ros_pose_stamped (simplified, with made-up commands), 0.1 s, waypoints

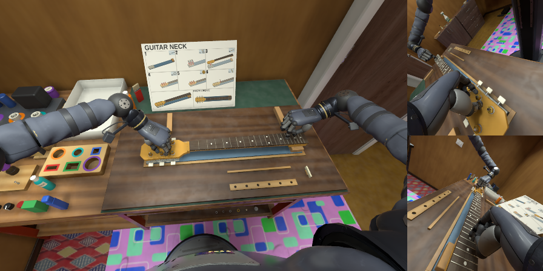R 469 -396 931, -7 34 -94, 9 94 33, 0, tips 21 44 80, 19 40 121, 6 43 75, -10 40 66, -22 39 60. L 478 94 923, 0 0 -100, 47 88 0, 9, tips 15 -30 125, 16 -63 126, 6 -43 73, -10 -41 65, -22 -39 59. Base. Head -9 54. Camera 121 -10 1492, 58 -9 -81, -16 -99 0
right_pose: {position: {x: 0.4689, y: -0.3959, z: 0.9312}, orientation: {x: -0.038, y: -0.984, z: -0.169, w: 0.040}}
right_gripper: {position: 0.0000}
right_thumb: {thumb_x: 0.0210, thumb_y: 0.0442, thumb_z: 0.0802}
right_index: {index_x: 0.0187, index_y: 0.0401, index_z: 0.1208}
right_middle: {middle_x: 0.0058, middle_y: 0.0432, middle_z: 0.0745}
right_ring: {ring_x: -0.0100, ring_y: 0.0402, ring_z: 0.0660}
right_little: {little_x: -0.0220, little_y: 0.0388, little_z: 0.0601}
left_pose: {position: {x: 0.4782, y: 0.0937, z: 0.9232}, orientation: {x: -0.244, y: -0.970, z: -0.002, w: 0.000}}
left_gripper: {position: 0.0086}
left_thumb: {thumb_x: 0.0151, thumb_y: -0.0296, thumb_z: 0.1248}
left_index: {index_x: 0.0156, index_y: -0.0632, index_z: 0.1256}
left_middle: {middle_x: 0.0061, middle_y: -0.0431, middle_z: 0.0734}
left_ring: {ring_x: -0.0099, ring_y: -0.0408, ring_z: 0.0646}
left_little: {little_x: -0.0216, little_y: -0.0394, little_z: 0.0587}
base: {forward: 0.0000, left: 0.0000, turn_left: 0.000}
head: {pan: -0.157, tilt: 0.943}

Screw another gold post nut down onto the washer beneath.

right_pose: {position: {x: 0.4687, y: -0.3966, z: 0.9273}, orientation: {x: -0.038, y: -0.984, z: -0.169, w: 0.041}}
right_gripper: {position: 0.0002}
right_thumb: {thumb_x: 0.0210, thumb_y: 0.0443, thumb_z: 0.0803}
right_index: {index_x: 0.0177, index_y: 0.0408, index_z: 0.1211}
right_middle: {middle_x: 0.0059, middle_y: 0.0438, middle_z: 0.0745}
right_ring: {ring_x: -0.0099, ring_y: 0.0404, ring_z: 0.0669}
right_little: {little_x: -0.0225, little_y: 0.0383, little_z: 0.0605}
left_pose: {position: {x: 0.4793, y: 0.0934, z: 0.9224}, orientation: {x: -0.136, y: -0.991, z: -0.003, w: 0.002}}
left_gripper: {position: 0.0083}
left_thumb: {thumb_x: 0.0153, thumb_y: -0.0296, thumb_z: 0.1248}
left_index: {index_x: 0.0154, index_y: -0.0636, index_z: 0.1257}
left_middle: {middle_x: 0.0057, middle_y: -0.0430, middle_z: 0.0736}
left_ring: {ring_x: -0.0099, ring_y: -0.0410, ring_z: 0.0644}
left_little: {little_x: -0.0213, little_y: -0.0395, little_z: 0.0588}
head: {pan: -0.144, tilt: 0.943}
